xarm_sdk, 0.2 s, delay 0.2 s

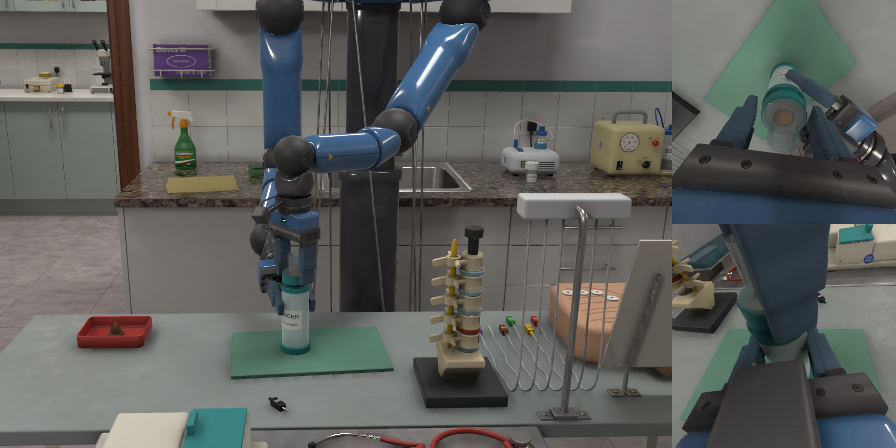R 560 -123 101, 87 38 -30, 40 -92 0, 51. L 560 -124 166, 0 0 -100, -71 -71 0, 62. Base. Camera 1847 41 634, -96 -7 -28, -7 100 1
right.set_servo_cartesian([559.8, -123.1, 101.4, -179.8, -72.6, 23.5])
right.set_gripper_position(462)
left.set_servo_cartesian([560.2, -123.8, 166.3, -179.9, 0.2, -45.1])
left.set_gripper_position(560)
base.move(0.0, 0.0, 0.0)

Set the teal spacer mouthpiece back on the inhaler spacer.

right.set_servo_cartesian([559.9, -123.3, 101.1, -179.9, -72.6, 23.6])
right.set_gripper_position(375)
left.set_servo_cartesian([559.9, -123.8, 165.7, -180.0, 0.4, -44.7])
left.set_gripper_position(198)
base.move(0.1, -0.1, 0.0)
